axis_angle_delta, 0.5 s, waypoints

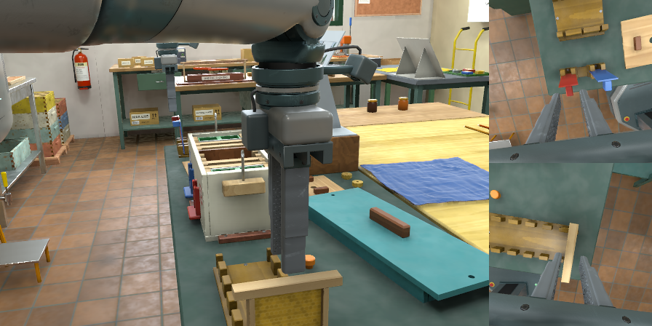R 449 -518 151, 0 0 -100, -14 -99 0, 32. L 537 531 145, 0 0 -100, -16 -99 0, 36. Base. Camera 253 -933 393, 32 90 -29, 94 -35 -3

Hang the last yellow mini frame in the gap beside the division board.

right position: 0.1 0.2 -3.6; rotation: 0.09 -0.98 -0.18 0.4
left position: 0.0 0.0 0.0
base: 0.0 0.0 0.0
